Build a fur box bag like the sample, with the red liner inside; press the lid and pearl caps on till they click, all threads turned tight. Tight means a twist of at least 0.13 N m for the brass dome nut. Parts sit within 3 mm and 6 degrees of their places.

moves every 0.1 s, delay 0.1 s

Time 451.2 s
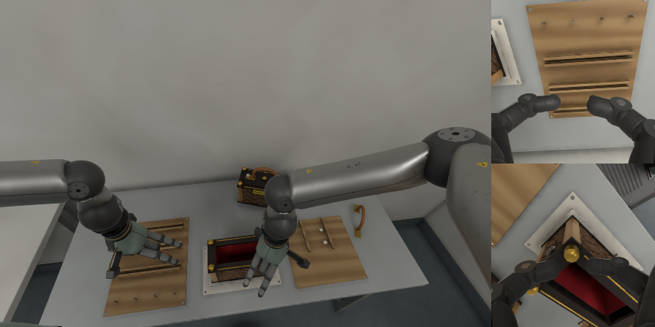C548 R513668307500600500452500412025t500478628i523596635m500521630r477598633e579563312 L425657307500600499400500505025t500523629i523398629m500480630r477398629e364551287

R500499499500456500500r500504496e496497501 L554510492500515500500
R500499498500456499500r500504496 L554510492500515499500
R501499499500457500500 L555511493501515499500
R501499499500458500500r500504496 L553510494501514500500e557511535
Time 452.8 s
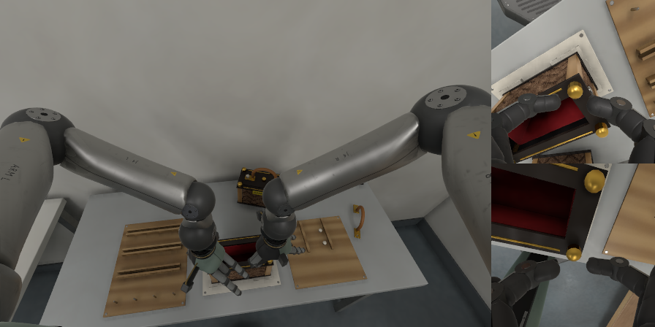C548 R512669307500600500587500550025t500478629i523596635m500521630r477598633e568547315 L469668302500600500411500545025t500523629i523398629m500480630r477398629e408562321

R501500499500465500500 L500499499
R500499499500473500500
R500499499500485500500
Rr500504496
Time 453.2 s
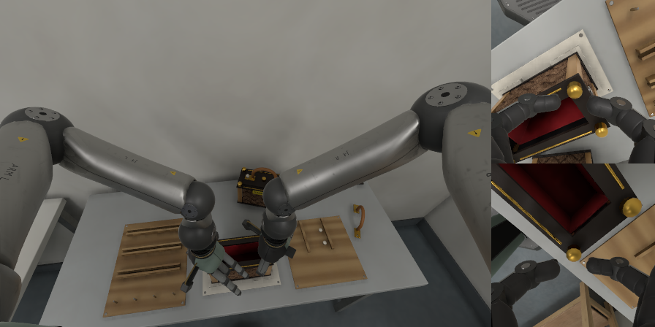C548 R512668307500600500549500587025t500478629i523596635m500521630r477597634e568546315 L469668302500600500411500545025t500523629i523398629m500480630r477398629e408561321

hold
hold
hold
Rr500504497
L500500500
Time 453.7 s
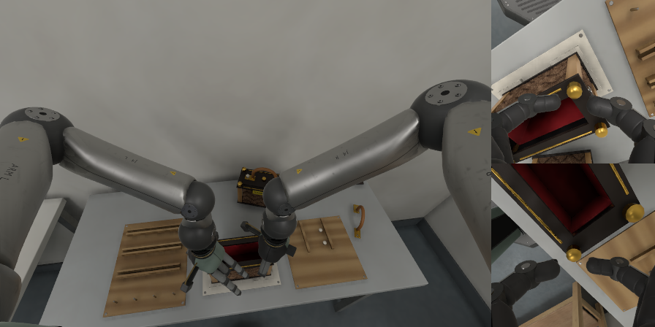C548 R512668307500600500545501589025t500478629i523596635m500521630r477597634e568546315 L469668302500600500411500545025t500523629i523398629m500480630r477398629e408561321

hold
Rr500504496
hold
Rr500504497
R501500499r500502498 L500500499
R501505499r500503497 L500505499
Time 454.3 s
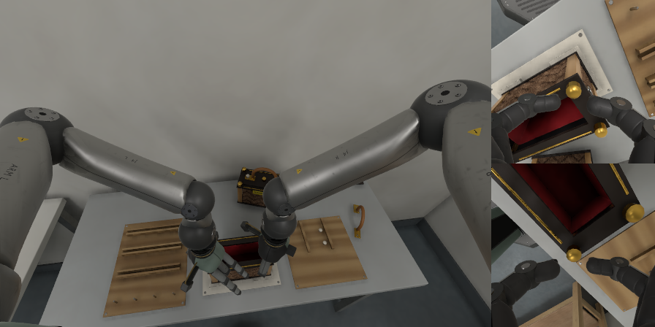C548 R512668307500600500545501589025t500478629i523596635m500521630r477600632e568546315 L469668302500600500411500545025t500523629i523398629m500480630r477398629e408561321

R501511499 L500510499
R501513499 L501512499
R502512499500500499500 L501511499
L500506499
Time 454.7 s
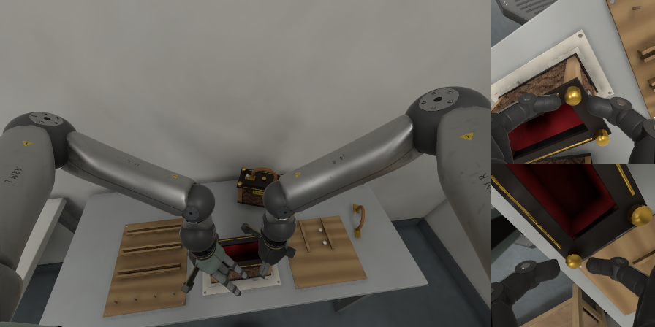C548 R512672307500600500545501589025t500478629i523596635m500521630r477602629e568549315 L469672303500600500411500545025t500523629i523398629m500480630r477398629e408564320

R501501499
R500499499
hold
hold
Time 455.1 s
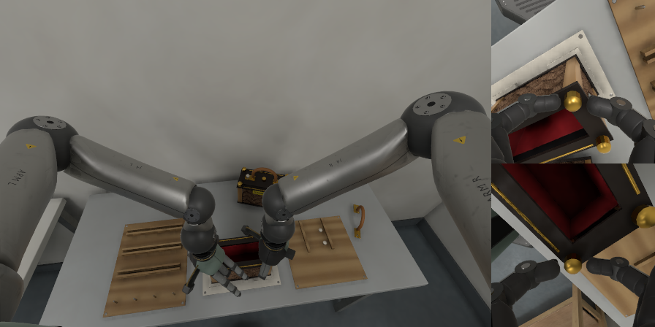C548 R512674307500600499545500589025t500478629i523596635m500521630r477603629e567551315 L469673303500600500411500545025t500523629i523398629m500480630r477398629e408565320

hold
Rt500503500i500507494m500497500 Lt500496500m500503501
R500500499500501500500t500505500m500495500 L501499499500501500500t500494500m500504501
R500500499500502500500 L501499499500502500500m500505500
R501499499t500504500m500495500 Lt500496500m500505500
R501499499500502500500m500495500 L500500499500502500500t500497500m500505500
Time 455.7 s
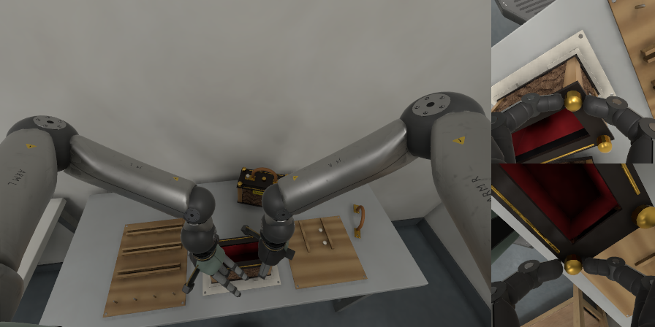C548 R512674307500600499547500588017t500482629i523601631m500516630r477603629e567551315 L469673303500600499412500547016t500518629i523398629m500484631r477398629e408565320

R501499499500505500500t500498500m500499500 L500500499500505500500t500500499i500500501m500504498
R500499499500522500500t500502498i500500499m500494497r500497502 L500500499501522500500t500496496i500502502m500509494r500503502
R500500499500541500500t500506496i500497503m500489493r500494505 L500500499501541500500t500493495i500506505m500515491r500506505e507491504
R501500498500551501500t500509495i500494505m500485491r500494505 L501499499500551500500t500492495i500506505m500515491r500506505
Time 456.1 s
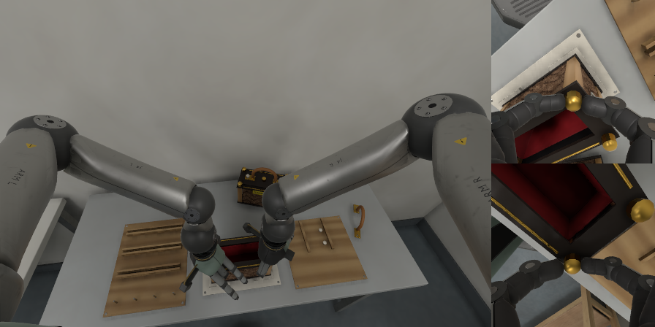C548 R512674307500600499560500580015t500482629i523601631m500515631r477602630e568552315 L469673303500600500420500560014t500517628i523398629m500486630r477399630e409565320

R501499498501554500500i500493505m500487492r500494505 L501498499500554500500t500491496i500506505m500516492r500506505
R500499498501556500500t500509496i500493505m500486492r500494505 L501499498500556500500i500506505r500506505
R500500498500557500500i500494504r500493505 L501499498500557500500i500507505r500507505
R500500499500556500500i500493504m500485492r500493504 L501499499500556500500i500507504r500506504e502497501
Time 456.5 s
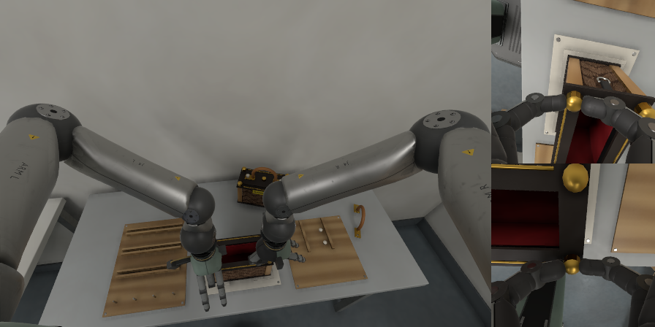C548 R512673307500600499599500513011t500484628i523592637m500513629r477595636e574558313 L469673302500600500487500599012t500517628i523405635m500487630r477406636e412560322

R500500499500555500500i500494504r500493504 L501499499500555500500i500507504m500515491
R500500499500556500500i500494504r500493504 L501499499500556500500i500507504r500504502e501500500
R500500499500557500500i500495503r500493504 L502499499500557500500i500507504r500504502e499504499
R500500499501557500500i500498501r500493504 L502499499500557500500i500507504r500504502
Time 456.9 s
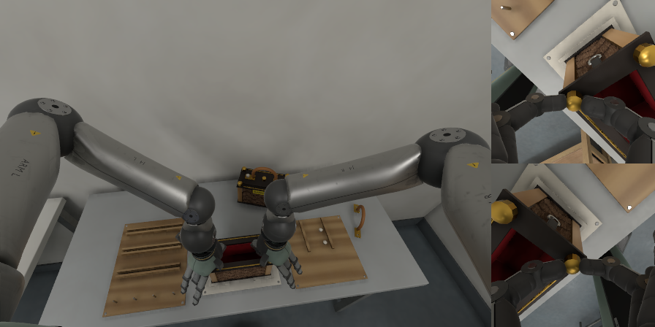C548 R512673307500600499575500434011t500484628i523586642m500513630r477586641e578565311 L469673303500600500566501575012t500516628i523414641m500487631r477412641e412558323

R500500499501557500500 L501499499500557500500i500506503r500505502e501498501
R500501499500555500500i500499500r500496502 L501499499500555500500e500500500
R500500500500556500500e500504499 L501499498500556500500m500516490r500505502
R500500500500556500500e499498501 L501499498500556500500e498503499
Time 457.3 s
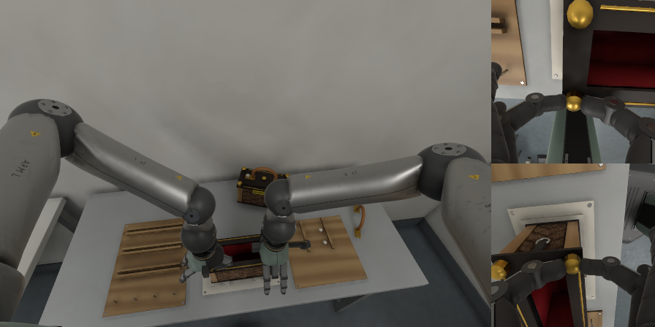C548 R512673307499600500489499401011t500484628i523582643m500513630r477579645e580571309 L469673303500600499599500490012t500516628i523421645m500486631r477419643e413558323

R501501500500551500500i500497501 L501500498500552500500
R501500500500533500500 L501500498500532500500
Ri500497501 L501499498500511500500
hold
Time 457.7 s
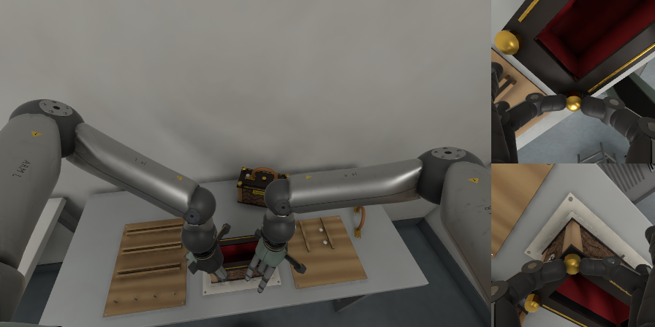C548 R512673307500600499435499424011t500484628i523579644m500513630r477578645e580573309 L469673303499600500576500435012t500516628i523422645m500486631r477421644e413558323

hold
R500499499500500500500
hold
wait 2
R501500499500499500500t500507497m500487493 L501499498500499500500t500493497m500514492r500501501
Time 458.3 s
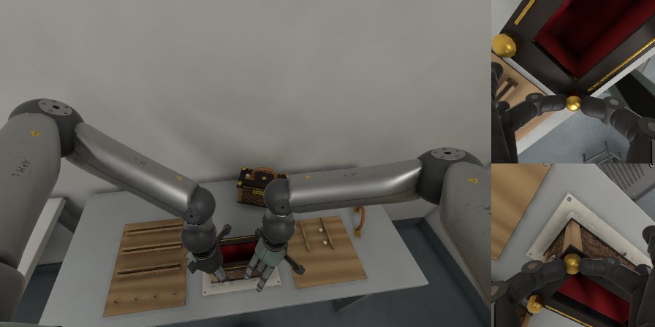C548 R512673307500600499435499424011t500484628i523578645m500513630r477578645e580573309 L469673303500600500575500434012t500516628i523422645m500486631r477421644e413558322

R501501500500498500500t500503499m500494498 L501499498500498500500t500497499m500506497
Rt500499500m500499500 Lt500501500m500501500r500500499
R501501499500495500500m500501500 L501500498500494500500m500499500r500500499
R501501499500477500500t500499500 L501500498500476500500t500501500
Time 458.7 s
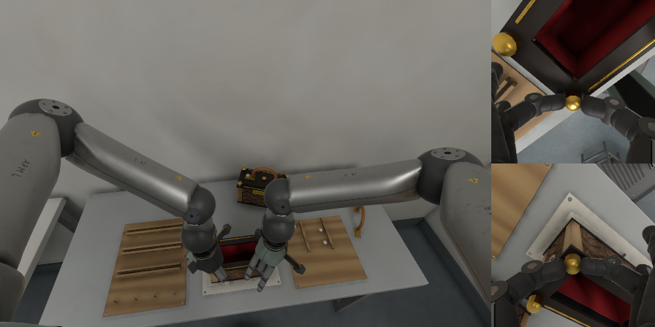C548 R512673307500600499436499423013t500484628i523578645m500515631r477578645e580573309 L469673303500600500577500436014t500517629i523422645m500485631r477422645e413559323

R501500499500457500500t500499500m500500499 L500500499500457500500t500501499m500500499r500499500
R500499499500447500500t500497500m500501499 L500500499500447500500t500503500m500499499
R500499499500445500500t500495500m500503499e495486505 L500499499500445500500t500504500m500497499
R500500499500444500500 L500499499500444501500
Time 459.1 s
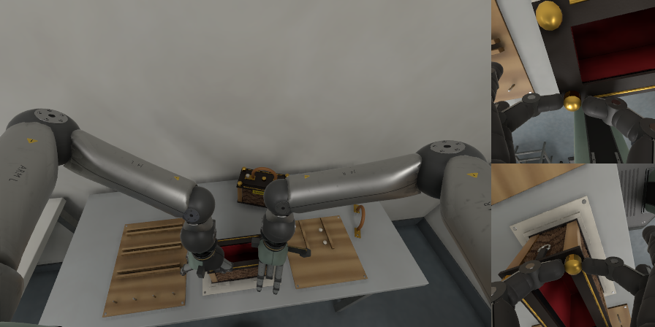C548 R512673307500600499506499400018t500481628i523578645m500517630r477578645e578568310 L469673302500600499600500506019t500519628i523422645m500482631r477421644e409563321

R500499499500444500500t500498500i500503499r500503499 L500499499500444501500t500502500i500498499r500499499e496509497
R501499499500444500500t500500501i500513493m500501501r500513493 L501500499501444500500i500487493r500488494
R501499499500444500500t500500501i500517491m500501501r500514492e492483505 L500500499501444500500t500500501i500484491r500486492e496509496
R500499498500444500500i500516490r500513492 L500499499500444500500i500485490r500483490
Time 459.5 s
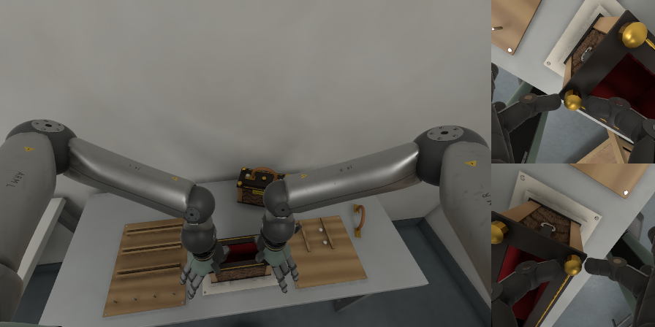C548 R512673307500600499572499430022t500479628i523586641m500519630r477586642e576564312 L469673302500600500570500572022t500521628i523414641m500481631r477414641e407567319

R500499499500444500500i500512491r500511492 L500499499500444500500t500500501i500488491r500488491
R500500498500443500500i500508494r500509493 L500500499500443500500i500491493r500491493e497509496
R500499499500443500500r500504496 L500500499500444500500
R500499499500444500500i500502498r500504496 L501499499500444500500
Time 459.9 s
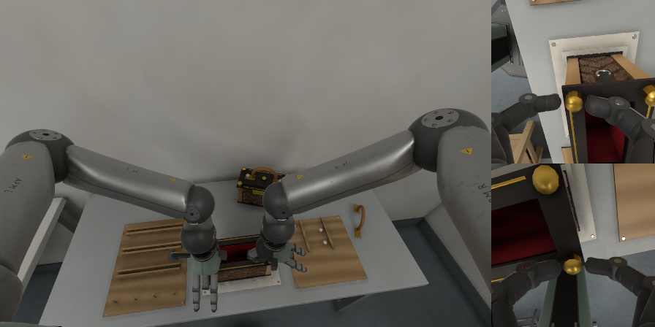C548 R513674307500600500600500507023t500479629i523601631m500519631r477598633e572557314 L469673303500600500493500600023t500521629i523399631m500481631r477400631e405571318

R501499499500444500500i500501498r500504497e496494501 L500499499500444501500i500499499r500498499e498508497
R501500499500444500500i500503497 L500499499500444501500e500504499
R501500499499449500500i500503498 L501499498500448500500e503494503
R500499499500467500500 L501499499500466500500
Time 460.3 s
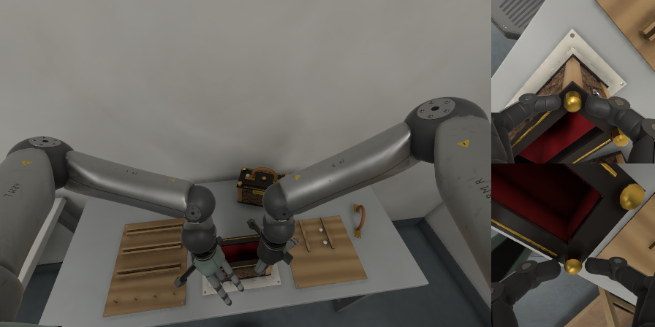C548 R513674307500600500561500579023t500479629i523599632m500519631r477602629e569553315 L469673302499600500421500562023t500521629i523398630m500481631r477398630e404574316

R500499499500489500500 Lr500498498
R501499499500498500500 Li500498498r500498498
Ri500501499
hold
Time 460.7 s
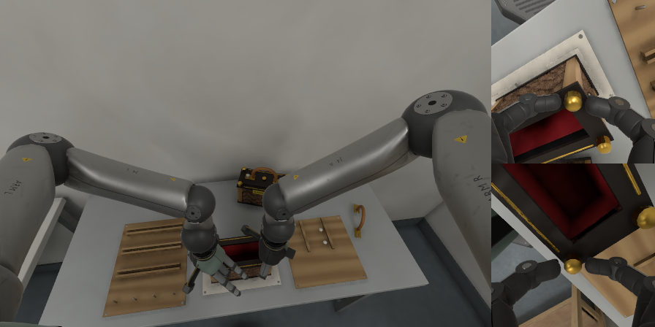C548 R513673307500600499544500590023t500479629i523602630m500519631r477603629e567550315 L469673303499600499411500545023t500521629i523399631m500481631r477399631e405572317

Rt500502500m500498500 Lt500498500m500502500r500498498
R500499499500501500500t500505500m500495500 Lt500495500i500498498m500505500
R500500499500502500500 L501500498500501500500
Rt500504500m500495500 L501500498500502500500t500496500m500505500
R500499499500501500500t500498500m500499500 L500499499t500501500m500502500
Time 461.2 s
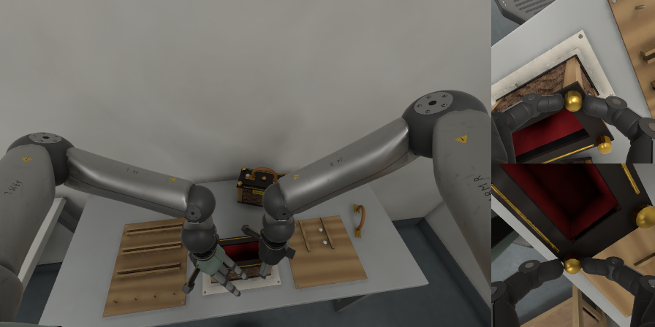C548 R513673307500600499546501589016t500482629i523602629m500516631r477603629e567550315 L469673303499600499411500546016t500518629i523399631m500484631r477400631e405572317

R500499499500502500500t500501499i500498502m500494497r500498502 L500499499501502500500t500498498i500499499m500505497r500499499
R500500499500505500500t500506496i500494505m500488493r500494505 L501499499501505500500t500494495i500502502m500511493r500502501
R500500498500522500500t500509495m500485491 L501500499500522500500t500491494i500505504m500515490r500505504
R500499498500542501500i500494505r500494505 L500499499500541500500i500507505m500514492r500506505e503492503
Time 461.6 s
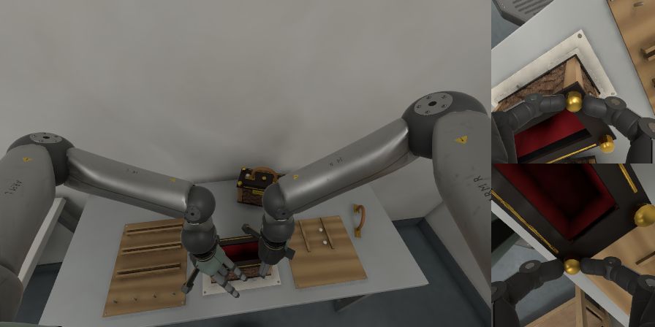C548 R512674307500600499549501587013t500482628i523600631m500514630r477601631e567551315 L469673302499600500413500550013t500517628i523401632m500486630r477401633e405572317

R500499498501552501500t500509496i500494505m500485492r500494505 L500499499500552500500t500491496i500507505m500515493r500505503
R501499498501554500500i500493505r500494505 L501499499500555500500i500507505m500515492r500503502
R500499499500555500500i500493505r500493505 L501499499500555500500i500507504r500503502e505489505
R500500499500556500500r500496503 L501499499500555500500i500507504r500506503
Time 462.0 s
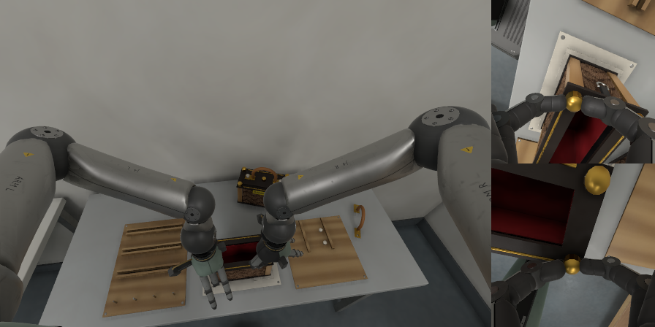C548 R512674307500600500597501523012t500484628i523591638m500513630r477592638e574559313 L469673303500600500478500598012t500517628i523410639m500487630r477410639e407568319

R500500499500556500500i500495503 L501499499500555500500
R500500499500556500500 L501499499500556500500i500506503r500504502
R500500499500556500500 L501499499500557500500i500506503r500505503e508490504
R500500499500555500500i500497501r500499501 L501499498500556500500r500506503
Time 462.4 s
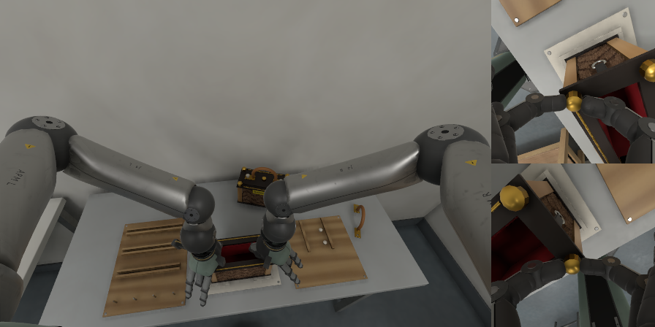C548 R512673307500600499587500451012t500484628i523586641m500513630r477590640e577564312 L469673303500600500549500587012t500516628i523416642m500487630r477415642e408565320

R500500499500555500500e504512496 L501499498500556500500i500504502r500504502
R500500499500556500500i500497502 L501499498500556500500
R501500499500557500500i500495502 L501499498500556500500r500502501e509489504
R501499499500557500500e501505498 L501499498500556500500e503497502
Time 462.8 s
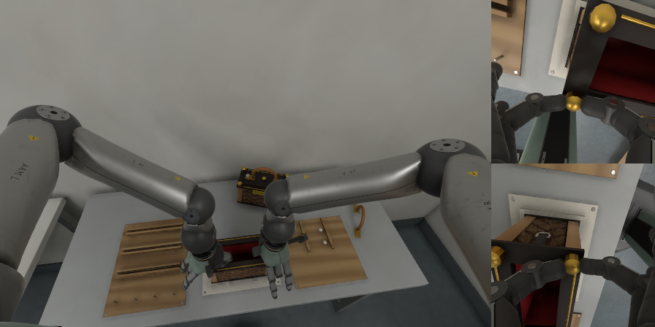C548 R512674307499600499511499401012t500484628i523583643m500513630r477588640e580571309 L469673303500600500599500511012t500516628i523422645m500486630r477420644e412559322

R501499499500556500500i500498501e498498501 L501499498500556500500
R501500499500552500500i500498501 L501499498500553500500
R501500499500532500500 L501500498500532500500
L501499498500511500500
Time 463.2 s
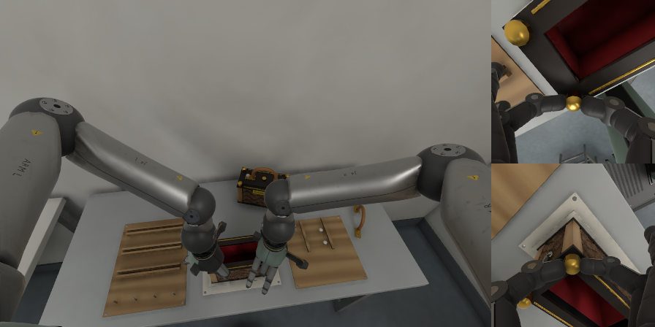C548 R512674307499600499443499418012t500484628i523579645m500513630r477588640e580572309 L469673303500600500582500443012t500516628i523422645m500486630r477422645e414558323

hold
L501500498500500500500
hold
Rt500507497m500488494 Lt500494497m500512493
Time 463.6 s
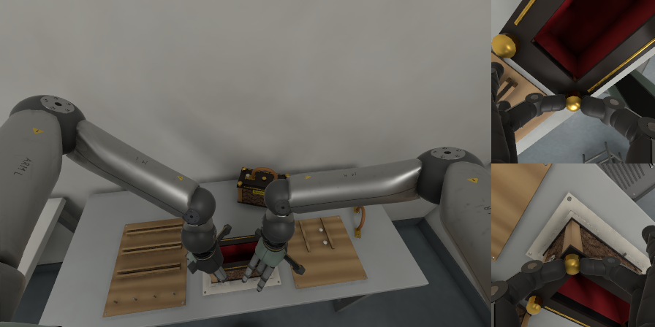C548 R512674307500600499435499424012t500484628i523578645m500513630r477588640e580573309 L469673303500600500575500434012t500516628i523422645m500486630r477422645e414557323

Rt500502499m500495498 L501499498500499500500t500498499m500505498
R501499499500499500500t500499500m500499500 L501499498500498500500t500501500m500500501
R501499499500498500500m500501500 L501500498500497500500m500499500
R501500499500495500500t500499500 L500500498500494500500t500501500
R501500499500477500500t500499500m500500499 L500499499500477500500t500501500m500500499
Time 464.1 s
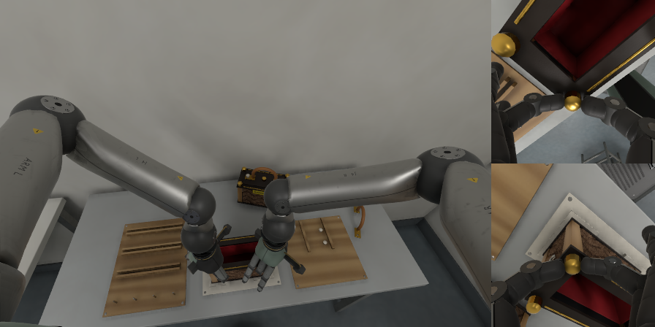C548 R512673307500600499436499423015t500483628i523578645m500515631r477588640e580572309 L469673303500600500577500436015t500517628i523422645m500484631r477422645e414557323

R500499499500458500500t500497500m500502499 L500499499500458500500t500504500m500498499
R500499499500447500500t500495500m500503499 L500500499500447500500t500505500m500497499
R499499499500444500500t500496500m500503499e494484506 L500500499500444500500t500503500
R500499499500445500500t500499500i500506497m500503500r500503498 L500499499500445500500i500494497m500498500r500494497
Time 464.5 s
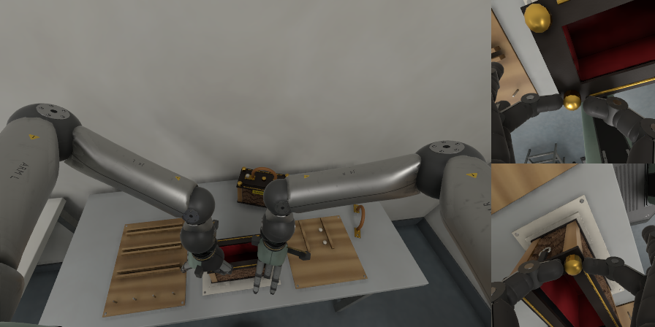C548 R512674307500600499485499401019t500480628i523578645m500517630r477588640e579569310 L469673302500600499599500485020t500520628i523422645m500482630r477422645e410561322

R500499499500445500500i500514492m500501500r500507495 L500499499500445501500i500486492r500486492
R500500498500445500500t500500501i500514492r500510492 L500499499500445501500i500486492r500483489
R500499498500443501500i500513491r500508493e492484504 L501499499501443500500t500500501i500487491r500485489e496508497
R501499499500443501500i500511492r500507494 L501500499501443500500i500488491r500489492
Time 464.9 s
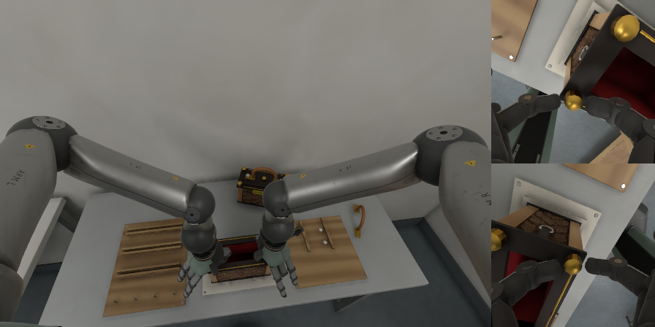C548 R512674307500600499571499430023t500479628i523590638m500519630r477595636e575561313 L469673303500600499570501571023t500521628i523409638m500480630r477408637e407567319

R501499499500444500500i500509493 L500500499500444500500i500491493
R500499499500445500500r500506495 L500500499500444500500i500494495r500496497
R500499499500444500500i500504497r500506495e488483504 L500499499500443500500e497508496
R500500499500444500500r500504496e491487503 L501499499500444500500r500499499
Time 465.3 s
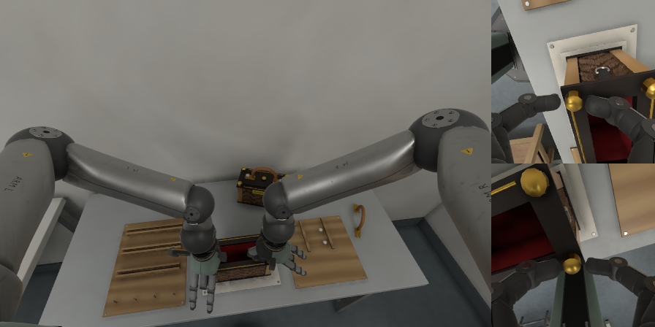C548 R512673307500600499600500497023t500479629i523600631m500519630r477598633e572556314 L469673303500600500503500600023t500521629i523399631m500480630r477399630e405570318

R501499499500445500500r500503497e498495501 L501499499500445500500i500499499
R501499499500444500500 L500500498500445500500
R501499499500448500500 L501499499500448500500e499501498
R500500498500467500500 L500499499500467500500
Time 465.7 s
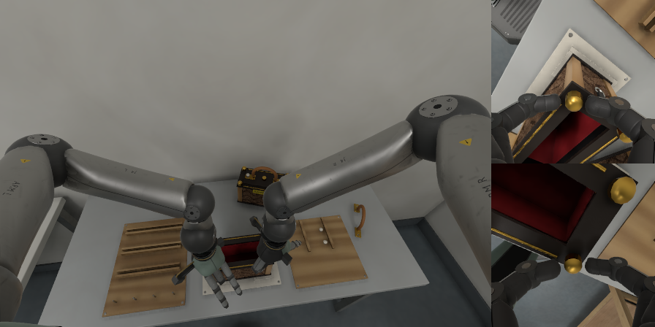C548 R512673307500600499561500579023t500479629i523602629m500519630r477602629e567550315 L469673302500600500421500562023t500521629i523398629m500480630r477398629e404573316

R500499499500488500500 L500499499500488500500
hold
hold
R501500499500501500500t500502500m500499501 L501499499500501500500t500498500m500501500
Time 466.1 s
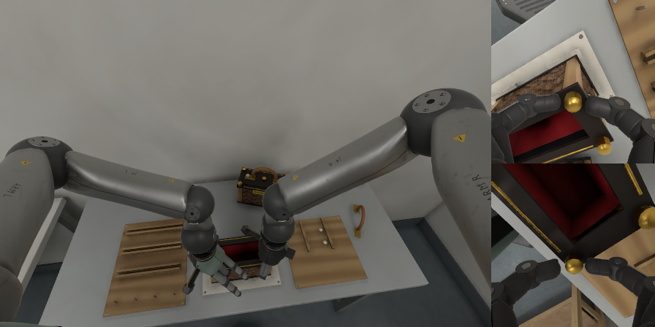C548 R513674307500600499544501590023t500479629i523602629m500519630r477603629e566549315 L469673302500600500411500545023t500521629i523398629m500480630r477398629e404574316

R501500499500502500500t500505500m500496501 L501499499500502500500t500495500m500505500
Rt500505500m500495500
R500499499501502500500t500504500m500495500 L500499499500502500500t500496500m500505500
Rt500503500m500498500 Lt500502500m500505500
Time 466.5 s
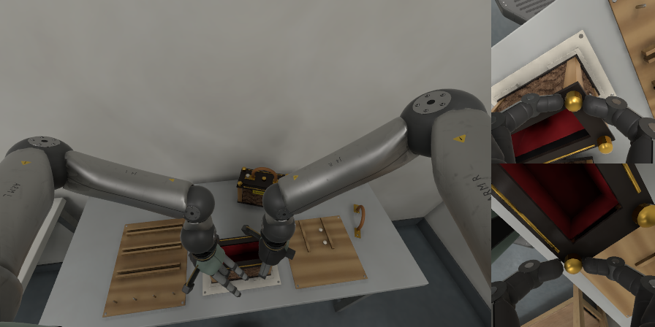C548 R513674307500600499546501589017t500482629i523602629m500516631r477603629e566550315 L469673303500600500411500546017t500518629i523398629m500484630r477398629e404573316

R500499499500505500500t500500499m500496498r500499501 L501500499500505500500t500500499m500503499
R500499499500523501500t500504496i500495504m500490494r500495504 L501500499501523500500t500496497i500503503m500508495r500504503e505495503
R500500499500542501500t500507495i500494505m500485491r500494505 L500499499501541500500t500491495i500505504m500513492r500506505
R501499499500551500500t500508495i500494505m500485491r500494505 L500499499500551500500t500491495i500506505m500514492r500506505
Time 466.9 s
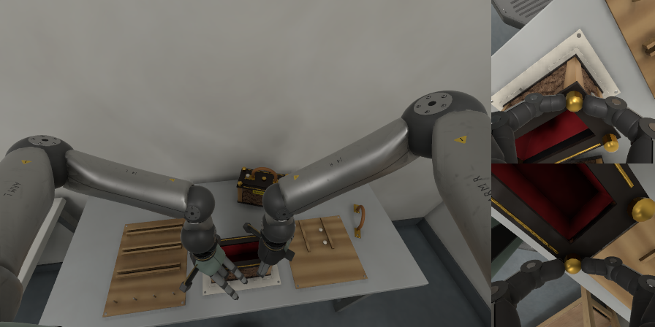C548 R513674307500600500560500580014t500483629i523601630m500514630r477601630e568551315 L469673303500600500420500560014t500518629i523398629m500486630r477399630e405572317

R500499499500554500500t500509496i500494505m500485492r500494505 L501499499500555501500t500490495i500506505m500514492r500506505
R500499499500555500500i500494505r500494505 L501499499500556500500i500506505m500514492r500506505e507489505
R500499499500556500500i500493505r500493505 L501499499500556500500i500507505r500507505
R500500499500556500500i500494504r500493504 L501499499500555500500i500507504m500515492r500507504
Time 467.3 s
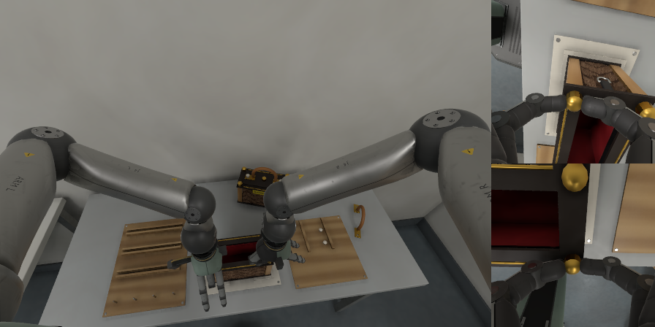C548 R512674307500600499600500503012t500484628i523593637m500514630r477593637e574560313 L469673303500600500498500600012t500516628i523406636m500487630r477407637e407568319

R500500498500556500500 L501499499500556500500i500507504r500504503
R500500499500555500500i500496502m500484491r500494503 L501499499500556500500i500507504r500505503e505489505
R500500499500557500500i500496502r500493504 L501499499500557500500i500507504
R501500499500556500500i500496502r500493504e504512496 L501499498500556500500i500507504r500501501
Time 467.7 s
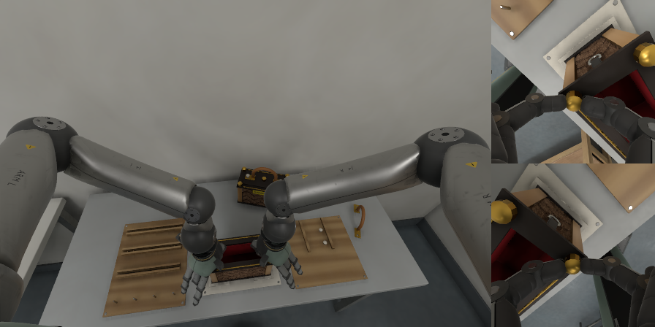C548 R512674307499600499576500434012t500484628i523587641m500514630r477586641e577565311 L469673303500600500566500575012t500516628i523414641m500487630r477412641e409565320

R501500499500556500500i500495502r500494503 L501499498500556500500i500506503r500501501
R501500499500556499500 L501500499500556500500e507490504
R501500499500556499500i500495502 L501500499500556500500r500498498
R501500499500557500500e501502499 L501499498500557500500e503496502
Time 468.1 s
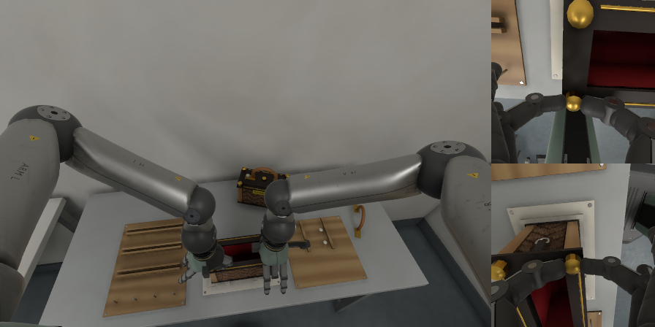C548 R512674307500600499501499400012t500484628i523581643m500514630r477579645e579571310 L469673303500600500600500501012t500516628i523421645m500486630r477415642e412560322

R501500499500552500500 L501499498500552500500
R501500499500533500500 L501499498500533500500e501500500
L501499498500511500500
hold
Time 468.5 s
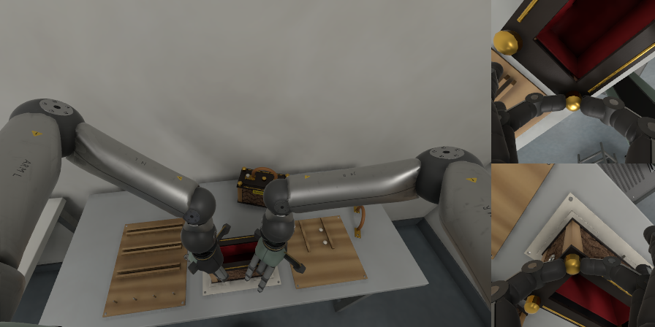C548 R512674307500600499436499423012t500484628i523579644m500514630r477578645e580573309 L469673303500600500577500436012t500516628i523422645m500486630r477416643e413559322

hold
Rt500506497m500488494 Lt500494497m500512493r500496497
R501499499500499500500t500502499m500495498 L501500498500498500500t500498499m500505498r500498499
R501499499500498500500t500499500m500499500 Lt500501500m500500501r500499500
R501500498500495500500m500501500 L501499499500494500500m500499500
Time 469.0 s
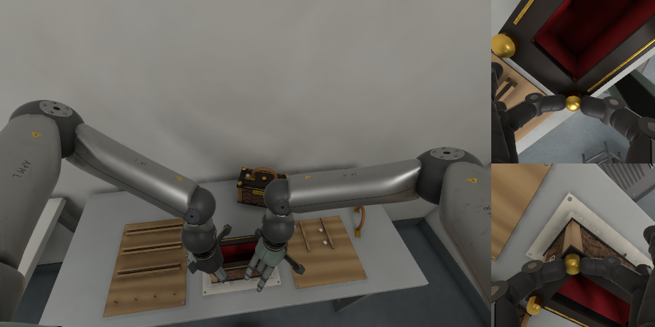C548 R512674307500600499435499424012t500484628i523579644m500514631r477578645e580573309 L469673303500600499576500435012t500516628i523422645m500486630r477417644e413559322

R501500498500477500500t500499500e497493503 L501499499500476500500t500501500
R501499499500457500500t500499500m500501499 L500500499500457500500t500501500m500500499
R500499499500447500500t500497500m500502499 L499500498500448500500t500504500i500496498m500498499r500497498
R499499499500445500500t500495500m500503499e494486505 L500499499500445500500t500504500m500497499
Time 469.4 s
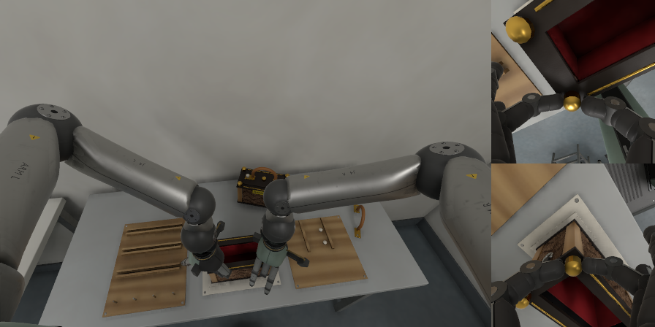C548 R512674307500600499465499406016t500483628i523579644m500516631r477578645e579570310 L469673303500600499593500464016t500517628i523422645m500483631r477416643e410561322

R499499499500444501500t500495500 L501499499500443501500i500496498m500497499r500498499
R500499499500444501500t500498500i500508496m500502500r500508496 L500499499500443501500i500489494m500498500r500491494
R501500499500444500500i500516491r500514492e492484505 L500499499501444500500t500501501i500485491r500490493e496509496
R501499499500444500500t500501501i500516490r500518489 L500500499501444500500i500486490r500490492
